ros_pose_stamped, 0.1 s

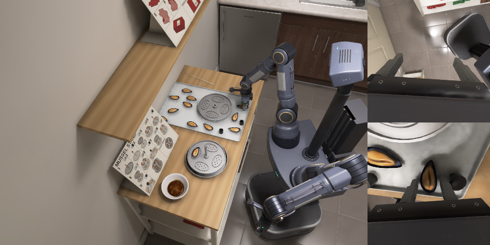R 223 -431 26, 0 0 -100, -28 -96 0, 47. L 377 343 181, 6 -6 -100, -70 -71 0, 110. Base. Camera 664 682 1503, -2 -59 -81, -98 16 -10
right_pose: {position: {x: 0.2231, y: -0.4308, z: 0.0256}, orientation: {x: -0.990, y: 0.140, z: 0.001, w: 0.001}}
right_gripper: {position: 0.0470}
left_pose: {position: {x: 0.3768, y: 0.3429, z: 0.1809}, orientation: {x: 0.925, y: -0.378, z: 0.041, w: 0.016}}
left_gripper: {position: 0.1100}
base: {forward: 0.0000, left: 0.0000, turn_left: 0.000}

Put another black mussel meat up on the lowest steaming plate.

right_pose: {position: {x: 0.2227, y: -0.4304, z: 0.0190}, orientation: {x: -0.990, y: 0.140, z: 0.000, w: 0.001}}
left_pose: {position: {x: 0.3766, y: 0.3430, z: 0.1809}, orientation: {x: 0.925, y: -0.378, z: 0.041, w: 0.016}}
base: {forward: -0.0001, left: 0.0001, turn_left: 0.000}
